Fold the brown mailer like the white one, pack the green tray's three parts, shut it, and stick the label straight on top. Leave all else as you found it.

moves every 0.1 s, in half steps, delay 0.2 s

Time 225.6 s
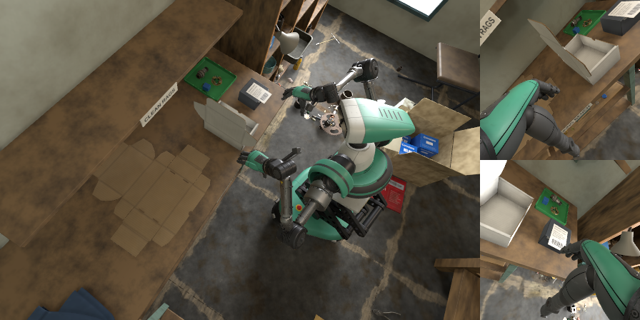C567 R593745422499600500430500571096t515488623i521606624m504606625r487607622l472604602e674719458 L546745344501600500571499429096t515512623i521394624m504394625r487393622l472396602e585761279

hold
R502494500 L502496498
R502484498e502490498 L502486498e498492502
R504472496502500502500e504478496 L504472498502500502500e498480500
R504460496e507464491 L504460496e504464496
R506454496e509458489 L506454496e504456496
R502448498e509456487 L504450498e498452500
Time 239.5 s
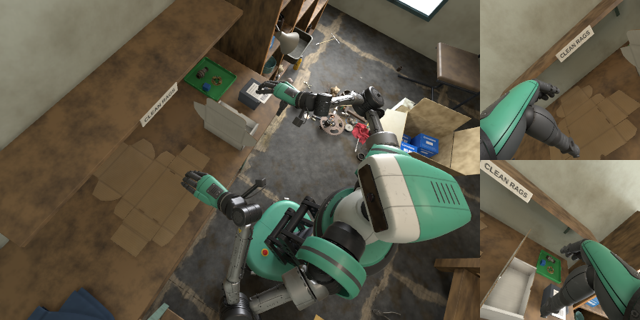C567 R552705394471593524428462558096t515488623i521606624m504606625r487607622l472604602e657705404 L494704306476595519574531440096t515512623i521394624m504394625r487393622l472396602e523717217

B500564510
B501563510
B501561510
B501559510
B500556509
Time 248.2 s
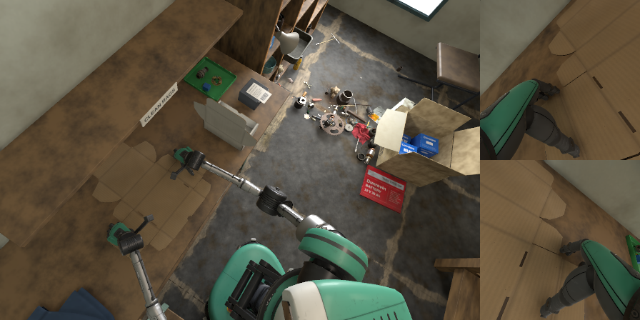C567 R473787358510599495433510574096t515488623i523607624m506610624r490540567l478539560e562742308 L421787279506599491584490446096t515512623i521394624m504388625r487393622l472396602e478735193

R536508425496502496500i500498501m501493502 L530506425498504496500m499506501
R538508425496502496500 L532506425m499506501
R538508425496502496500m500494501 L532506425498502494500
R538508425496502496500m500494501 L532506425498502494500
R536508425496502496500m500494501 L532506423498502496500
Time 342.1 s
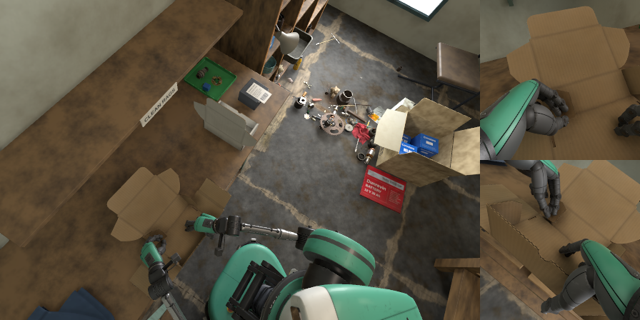C567 R493789283489598486406494534096t516492624i524604625m506606625r490540566l479539559e603764274 L455782274522586546582510443004t515463625i524443626m506443625r490460566l479461560e511761168

hold
Rm500491502
hold
Rt499501500
Li500500499
hold
Rt499500500
Li500500501
Rm499491503
hold
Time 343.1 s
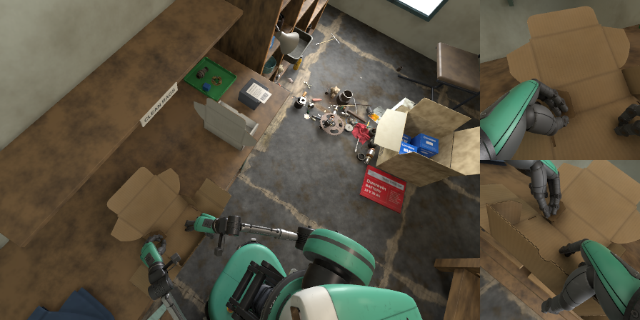C567 R493789283489599487406495534096t515493624i524604625m507606625r490540566l479539559e603764274 L455782274522586546582510443004t515463625i523444625m506443625r490460566l479461560e511761168

hold
Li501499500
hold
hold
hold
Rt501500500
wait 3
Li500498501
Rt499500500
Li499499500
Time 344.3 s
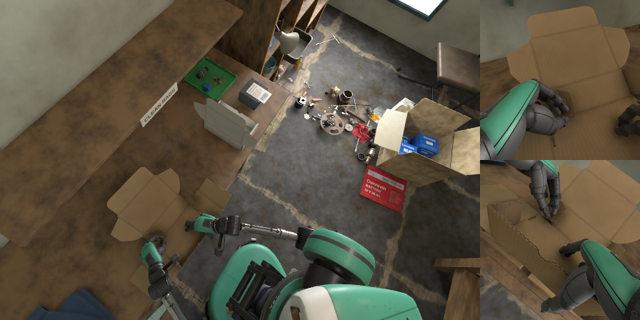C567 R493789283489598486406494534096t516493624i524604625m506606625r490540566l479539559e603764274 L455782273522586546582510443004t515463625i524444625m506443625r490460566l479461560e511761168

hold
hold
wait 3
Li501499501
hold
hold
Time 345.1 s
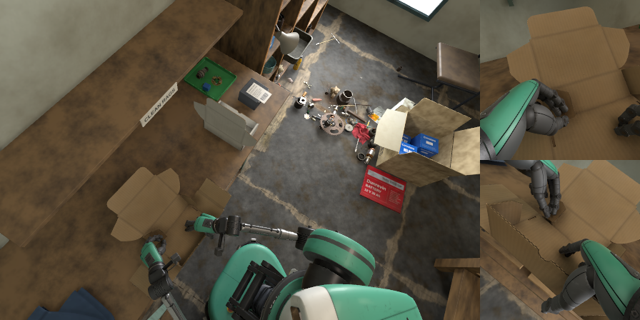C567 R493789283489598486406494534096t516493624i524604625m506606625r490540566l479539559e603764274 L455782274522586546582510443004t515463625i523444625m506443625r490460566l479461560e511761168

hold
Li500499500
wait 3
L497478516501502492500t500501500i501498500m501499500
L498454528503504484500t500507500i501492499m501493500e464484521
Rm499490503 L492442529506502475500t500512500i501484499m500488500e449476518
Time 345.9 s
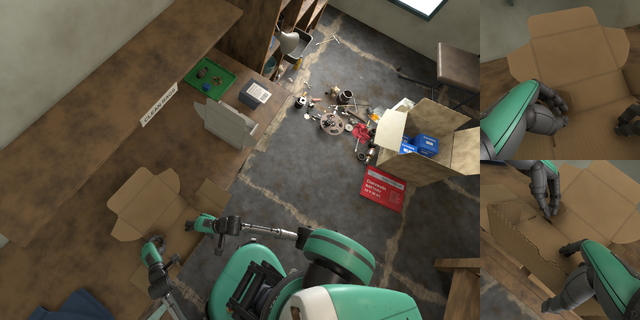C567 R493789283489598486406494534096t516493624i524604625m506606625r490540566l479539559e603764274 L455782274522586546582510443004t515463625i524444626m506443625r490460566l479461560e511761168

L481444518508500469500t500516500i502479498m500484500
L473442510511500465500t500518500i499480499m500481500
L470444504513498463500t500518499i499485500m500477499
L474454498513496463500t500518500i498487502m500482500
L479464490513496465500t500516500i499488501m500486500
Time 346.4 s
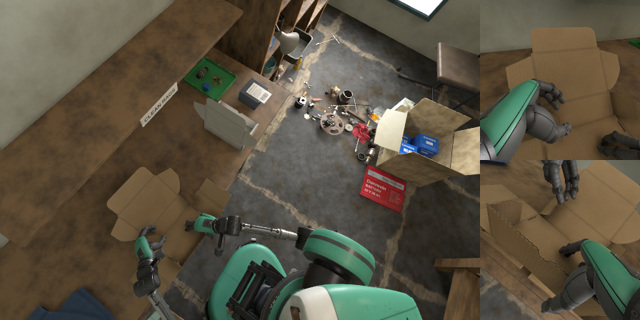C567 R493789283489598487406494534096t516493624i524604625m506606625r490540566l479539559e603764274 L452765279543574552581493442047t515482625i525419624m507422625r490460566l479461560e499755176

L485478485517494467500
L488490481519492466500i500496500m500497500e505504484
L492498479520492468500e506506469
L494498474520490468500e512510473
Rm500491502 L494500474520490468500
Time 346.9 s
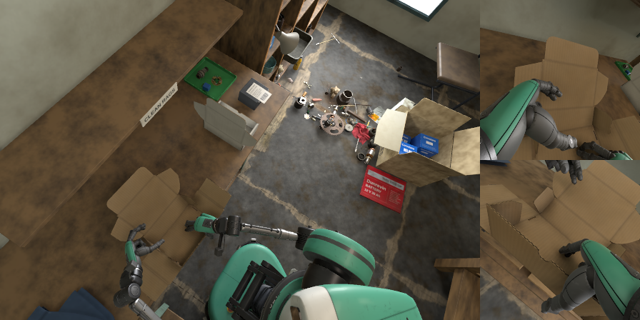C567 R493789283489598486406494534096t516493624i524604625m506606625r490540566l479539559e603764274 L449757276559551563580477444081t515501625i523405625m507405625r490460566l479461560e498754176

L496500476520492470500
L497502486513496481500
hold
L496502502500500498500
L496502502
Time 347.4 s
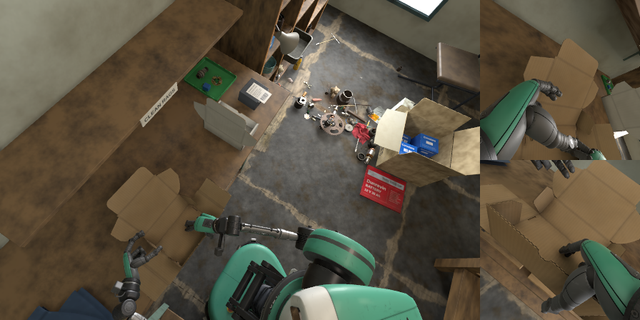C567 R493789283489598487406494534096t516493624i524604625m507606625r490540566l479539559e603764274 L449755270563524574577467445082t515501625i523405625m507405625r490460566l479461560e503757171

hold
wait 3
L498500502
hold
hold
Rm499491503 L498502502
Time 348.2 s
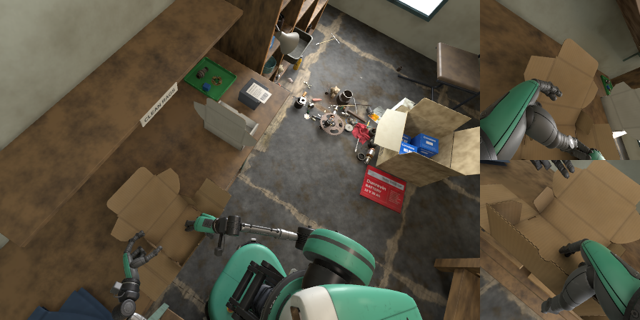C567 R493789283489599487406494534096t516493624i524604625m507606625r490540566l479539559e603764274 L449755270563524574576466445082t515501625i523405625m507405625r490460566l479461560e503757171

hold
hold
L498502502
Rm499491502
hold
hold
hold
hold
hold
hold
hold
hold
hold
hold
Rm499491503
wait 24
L487530511
L481556518e492496507
Rm500490502 L489560511e493498492
L502552498e505504484
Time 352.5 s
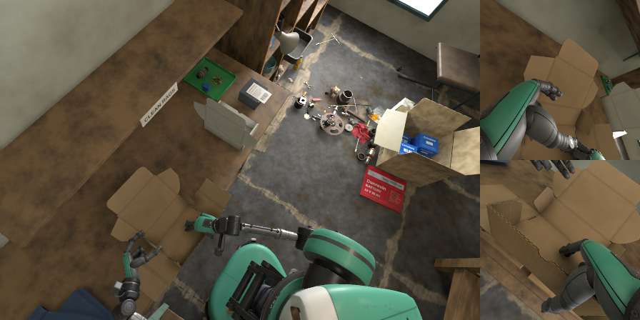C567 R493789283489598486406494534096t516493624i524604625m506606625r490540566l479539559e603764274 L448757271564524573576466445082t515501625i523405625m507405625r490460566l479461560e503757172

L513540491
L521530486500498500500
L525520482506496502500
Rm499491503 L530514480512494505500
L536510477521490506500
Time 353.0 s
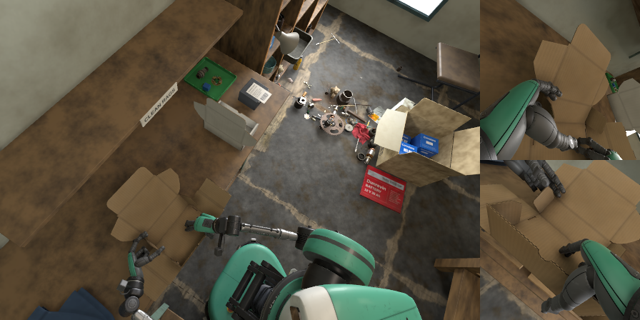C567 R493789283489598486406494534096t516493624i524604625m507605625r490540566l479539559e603764274 L450770270563523574577467445082t515501625i523405625m507405625r490460566l479461560e507759168

L540510475525486506500e571522462
L542514475525486508500m496504501e569516456
L540518477521486510500m496505501e561510459
L533524481517490515500e550506470
L523528488516494519500m495504500e535504483
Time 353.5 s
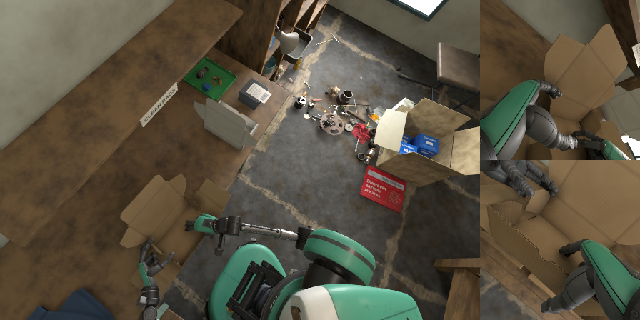C567 R493789283489598486406494534096t516493624i524604625m506606625r490540566l479539559e603764274 L459770265554513583584484448083t515501625i524405625m510402625r490460566l479461560e520764161

L515530493516498523500e522504496
L510530497514500523500m494502500e514504505
Rm499489503 L504524500507500513500e506502506
Lt492502499m494501500
Rm499489502 Lt489503499m494501500
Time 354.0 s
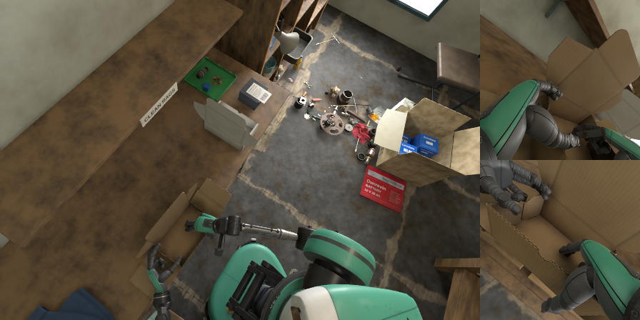C567 R493789283489598486406494534096t516493624i524604625m506606625r490540566l479539559e603764274 L464773262546509588587512453079t524499625i524405625m508406625r490460566l479461560e529765157

Lt487504498
Rt501500500 L498520500500500498500t486505498
Lt484506498
Lt482507498
Lt481507498
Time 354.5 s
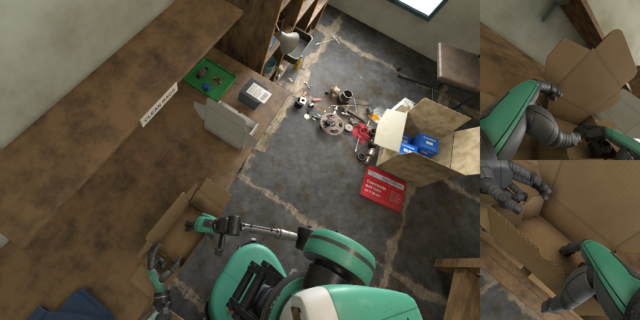C567 R493789283489598486406494534096t516493624i524604625m506606625r490540566l479539559e602764274 L464773262546509588587514453078t523498625i524405625m506406625r490460566l479461560e529765157

Rt499500500 Lt480506497
Lt479506497
Rm499488503 Lt479506496m496500501
Lt478506496
Rt499500500
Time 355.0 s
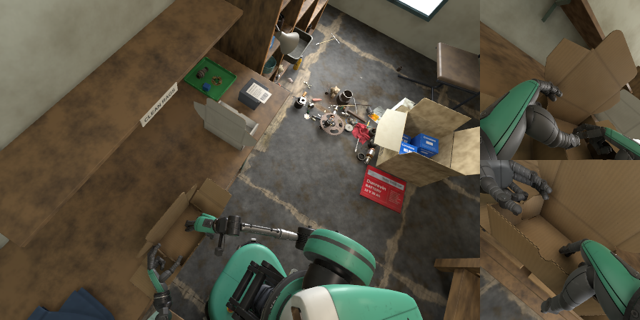C567 R493789283489598486406494534096t516493624i524604625m506606625r490540566l479539559e602764274 L464772262546509588587513453080t520500625i524405625m505406625r490460566l479461560e529765157

Lt478506495
Lt478506495m497501500
L502526500t478507495
hold
Lt480508495m498501499
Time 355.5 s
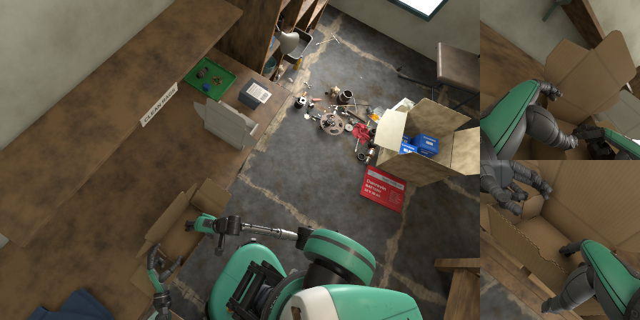C567 R493789283489598486406494534096t515493624i524604625m506606625r490540566l479539559e602764274 L464772262546509588587512453080t517500625i524405625m505405626r490460566l479461560e528765157

Lt484508496m498500499
Rm499487503 Lt495500499i500502500m500501499r500500499l500500499
Lt497498500m501501500r500500497l500500498
Lt496498500l501500497
Lr500500497
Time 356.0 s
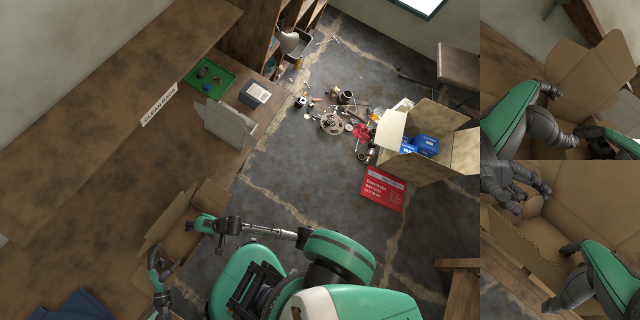C567 R493789283489598486406494534096t515493624i524604625m506606625r490540566l479539559e602764274 L464773262546509588587512453077t522497625i523406625m508405625r490460565l478461559e528765157

Rt500498500 Lt492503499
Rt500496500 Lr500499500
Li500499500l500500501
Lr500500501
hold
